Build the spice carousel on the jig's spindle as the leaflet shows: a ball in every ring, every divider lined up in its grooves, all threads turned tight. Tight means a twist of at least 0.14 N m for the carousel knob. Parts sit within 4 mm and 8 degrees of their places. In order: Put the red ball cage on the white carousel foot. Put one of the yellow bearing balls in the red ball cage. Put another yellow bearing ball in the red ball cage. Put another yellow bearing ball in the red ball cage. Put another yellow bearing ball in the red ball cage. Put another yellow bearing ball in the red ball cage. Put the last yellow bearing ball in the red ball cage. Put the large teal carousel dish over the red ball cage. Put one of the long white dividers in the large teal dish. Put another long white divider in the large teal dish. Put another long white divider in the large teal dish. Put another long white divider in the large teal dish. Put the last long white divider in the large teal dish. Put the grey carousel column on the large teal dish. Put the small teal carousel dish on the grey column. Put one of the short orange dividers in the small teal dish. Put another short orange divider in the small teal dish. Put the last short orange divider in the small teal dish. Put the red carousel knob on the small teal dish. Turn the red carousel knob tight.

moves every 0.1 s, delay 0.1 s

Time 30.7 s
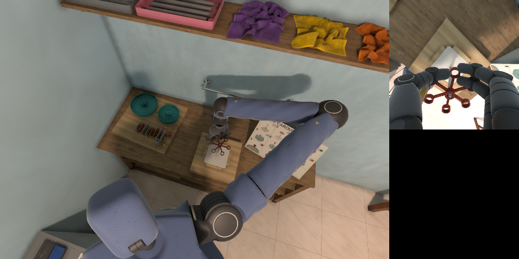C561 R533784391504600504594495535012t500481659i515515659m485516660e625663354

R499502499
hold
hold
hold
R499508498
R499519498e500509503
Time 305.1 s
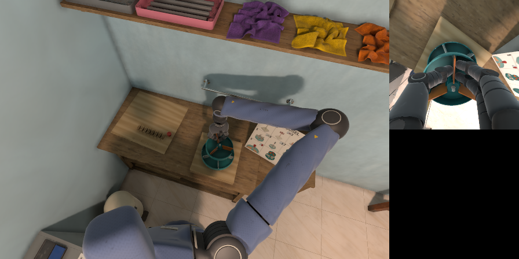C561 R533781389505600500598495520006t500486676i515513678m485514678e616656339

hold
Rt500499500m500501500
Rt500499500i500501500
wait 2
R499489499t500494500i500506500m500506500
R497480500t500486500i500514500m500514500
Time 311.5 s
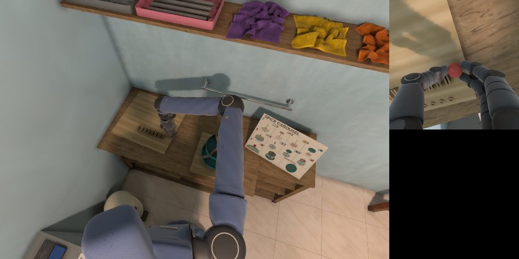C561 R452824422500600500571500430024t500476676i515522678m485522678e541689382

R524464485500486500500t500510497m500492497e526470494
R531470481499481499500t500511497i500491497
R534474480499479499500
R534476480499478500500
R535474480499478500500
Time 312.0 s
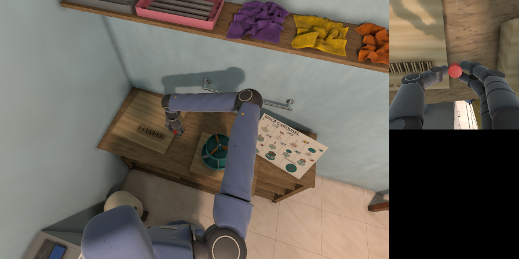C561 R468808413500600501591501458023t500476676i515522678m485522678e559674377

R534473480500479499500
R534472481500479499500
R534472482499479499500
R534472482499478499500e532477481
R534472481499478499500e532477479
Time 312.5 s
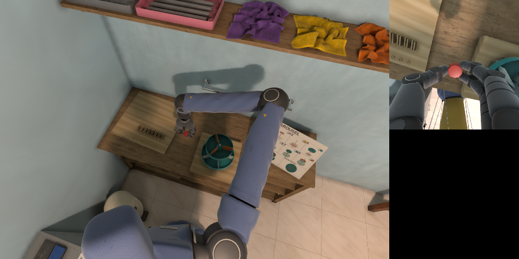C561 R487793403500600501600500497023t500476676i515522678m485522678e578661367

R534472481499479499500e532480478
R535473481499479499500e534483476
R535473481499479499500e534484474
R535474481499480499500e534487473
R536474480500480499500e536488470
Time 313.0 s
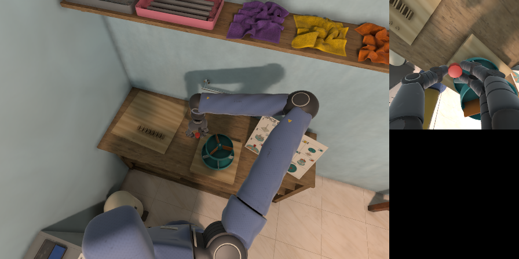C561 R506779393500600500593500536023t500476676i515522678m485522678e597650353

R537476480500480499500e536491469
R538479479499480499500e536494467
R539480478499481499500
R539484477500483499500
R538487477500484499500
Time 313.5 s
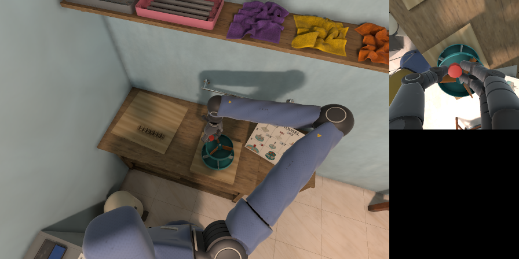C561 R527769381499600501575500566023t500476676i515522678m485522678e618648333

R533492480499487498500
R526496485499490499500e521506477
R515502491499494499500
R506506495500497499500
R501504498
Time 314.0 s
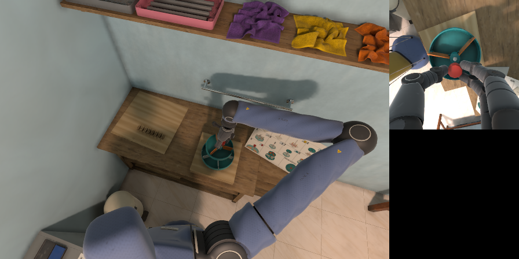C561 R539768374500600500563500578023t500476676i515522678m485522678e628650323

R500501499
hold
hold
R499498498
hold
hold
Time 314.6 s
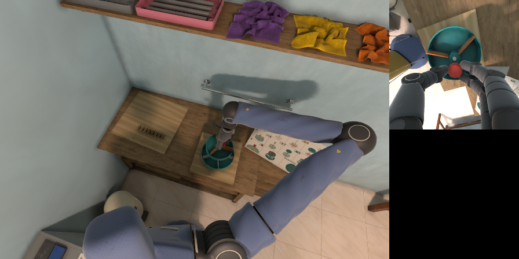C561 R539769374500600500563500578023t500476676i515522678m485522678e628651323

hold
hold
R498499500
R496500501
R495501501
R495501501
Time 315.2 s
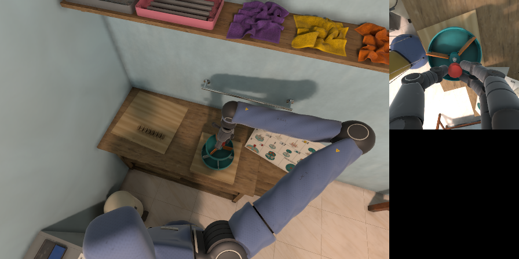C561 R538770375500600500563500578023t500476676i515522678m485522678e627651324

R495501502
R496502502
R496502501
R496502501
R496502500
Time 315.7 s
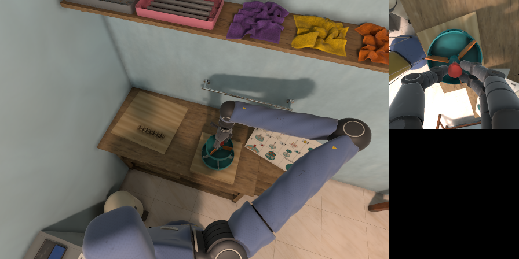C561 R536771377500600500563500578023t500476676i515522678m485522678e625651327

R497502500
R498503499
R499503499
R500504499
R499504499
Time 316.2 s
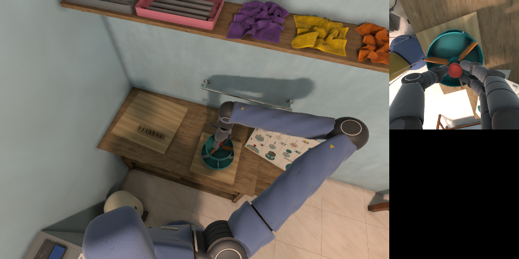C561 R536773377500600500563500578023t500476676i515522678m485522678e624652328

R499498499
hold
hold
hold
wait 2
R499499499500508500500
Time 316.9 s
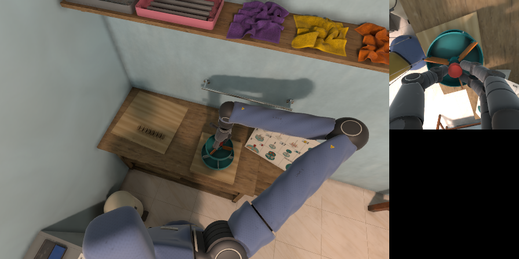C561 R536773377500600500563500578023t500476676i515522678m485522678e625652328

R499499499500518500500
R499498500500530500500
R499498500500541500500e501503500
R499498500500546500500
R499498500500547500500e501504500
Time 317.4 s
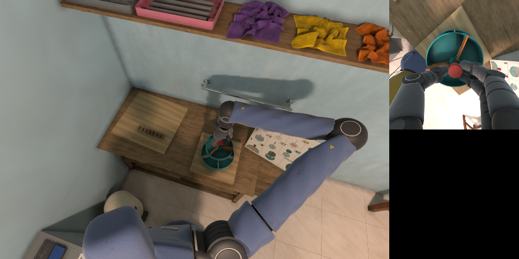C561 R536773377500600500593500537023t500476676i515522678m485522678e625653328

R499498500500547500500
R499498500500547500500e502504500
R499498500500548500500
R499498500501547500500e502504499
R499498500501547500500
